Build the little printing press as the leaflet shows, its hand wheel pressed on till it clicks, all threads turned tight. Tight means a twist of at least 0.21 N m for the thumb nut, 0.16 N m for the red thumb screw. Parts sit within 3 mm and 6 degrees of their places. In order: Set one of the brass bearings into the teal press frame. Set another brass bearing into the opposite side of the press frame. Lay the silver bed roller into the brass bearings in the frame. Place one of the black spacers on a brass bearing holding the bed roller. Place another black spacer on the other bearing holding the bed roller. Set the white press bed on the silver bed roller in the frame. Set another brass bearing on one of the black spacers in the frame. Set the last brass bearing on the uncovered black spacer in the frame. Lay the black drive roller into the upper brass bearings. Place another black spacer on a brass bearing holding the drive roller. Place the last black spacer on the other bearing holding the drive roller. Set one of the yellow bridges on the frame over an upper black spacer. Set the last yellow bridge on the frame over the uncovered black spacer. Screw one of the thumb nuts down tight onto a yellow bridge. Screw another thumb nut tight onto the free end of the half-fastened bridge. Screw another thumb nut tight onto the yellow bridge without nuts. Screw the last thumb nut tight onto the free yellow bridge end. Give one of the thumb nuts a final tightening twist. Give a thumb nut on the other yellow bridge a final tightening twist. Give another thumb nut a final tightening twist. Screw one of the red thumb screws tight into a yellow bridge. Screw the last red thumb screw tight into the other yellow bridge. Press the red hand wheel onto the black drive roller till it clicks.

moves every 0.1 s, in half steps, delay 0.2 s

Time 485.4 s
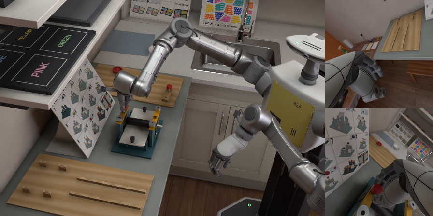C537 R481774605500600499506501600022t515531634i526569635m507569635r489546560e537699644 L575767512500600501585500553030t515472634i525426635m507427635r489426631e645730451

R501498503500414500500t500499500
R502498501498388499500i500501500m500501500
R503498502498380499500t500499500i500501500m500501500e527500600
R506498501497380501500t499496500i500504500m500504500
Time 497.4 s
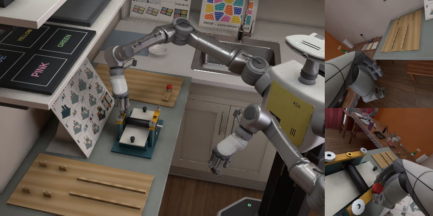C537 R480775606500600502513502401022t516533633i526571635m506569634r489543567e543714677 L575766512500600501585500553030t515472634i525426635m507427635r489426631e645730451

R503498499499588502500t501519494i499488497r500501497
R504498498499586502500t501519494r500501497
R504496498498584503500t501519494
R504498498498586503500t501519493i498490497r500501498
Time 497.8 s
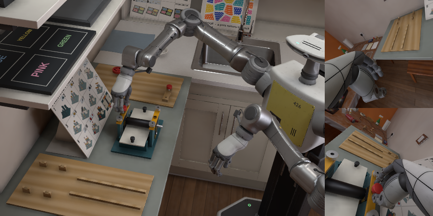C537 R480775606501600502447502415021t516532634i526571635m507569634r489544563e552708688 L575766512500600501585500553030t515472634i525426635m507427635r489426631e646730451

R505498496499592502500t501518494m500493498
R503498495499600502500t501518494m500494498r500501499e473496464
R502498497502610501500t501518495i498491498r500502499
R500498496502616501500t501518495
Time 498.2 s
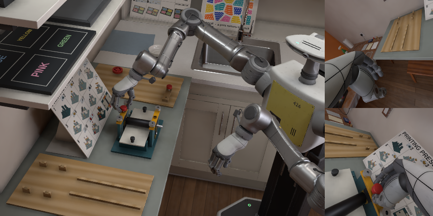C537 R481775606501600500406501466022t516532634i526570635m507569634r489545561e554708690 L575766512500600500585500553030t515472634i525426635m507427635r489426631e645730451

R500498496502620501500t501518495i498492498e445492399
R500498496503620499500t501517495i498493498m500496499e447484384
R499498497504620500500t501517495i499494498e453484379
R499496497504620500500t501516495m500497499
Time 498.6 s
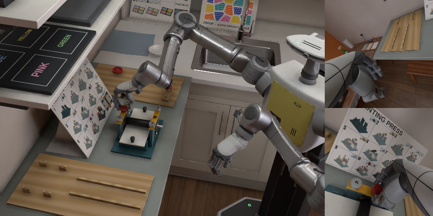C537 R481775606500600498413501549022t515531634i526569635m507568634r489547560e545706676 L575766512499600500585500553030t515472634i525426635m507427635r489426631e645730451

R499498497504622498500t500516496i499495499e468498381
R499498497502608497500t500516496e482480385
R499496497503576499500t500517496e492476408
R500496500503538499500t500510498i500496499m500498499e499484445
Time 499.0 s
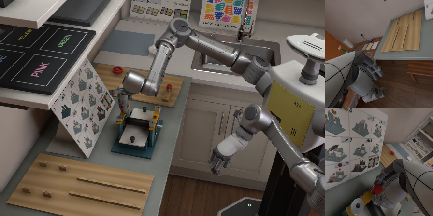C537 R481775606500600499483501598022t515531634i525570635m507568634r489547560e537704653 L575767512499600500585500553030t515472634i525426635m507427635r489426631e645730451

R499498502501500498500t500501500i500499500m500499500
R499498502500480500500t500499500m500499500
R501498503500484500500t500498500i500500499m500500499
R503498499i500501499m500500499
